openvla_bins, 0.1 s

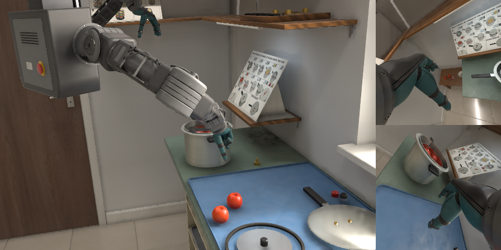R 145 100 1419, 31 88 35, 18 -41 89, 52, tips 15 1 125, 15 92 126, 7 44 74, -10 40 66. L -187 -440 1810, 6 95 31, -74 25 -63, 96, tips 15 12 123, 21 -106 124, 4 -106 125, -13 -107 122. Base. Camera 687, -6 -95 -31

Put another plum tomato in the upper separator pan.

128 136 119 129 141 133 137 128 128 128 128 128 128 128 128 128 128 128 128 128 128 128 128 128 128 255 128 128 128 128 128 128 128 128 128 128 128 128 128 128 128
